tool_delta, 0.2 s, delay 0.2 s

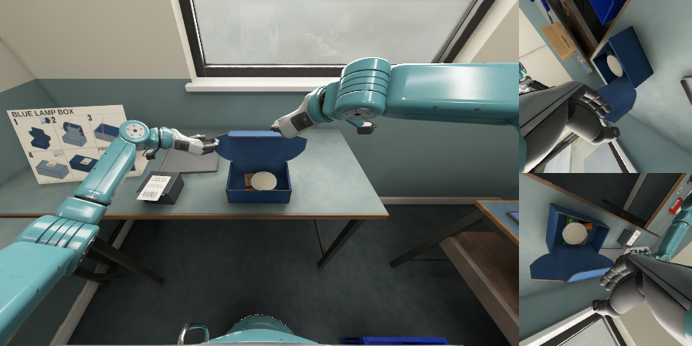R 87 235 435, 4 31 95, -80 58 -15, 32, tips 15 23 124, 21 71 126, 4 71 126. L -187 372 524, 34 33 88, -88 -22 42, 33, tips 15 -23 124, 21 -71 125, 4 -71 126. Base. Head 0 46. Camera 578, 0 72 69, 100 0 0

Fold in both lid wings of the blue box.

R548425523498503453501t500499500i500499500m500500500 L496499517523510525502t500501500i500501500m500499500 B500500500
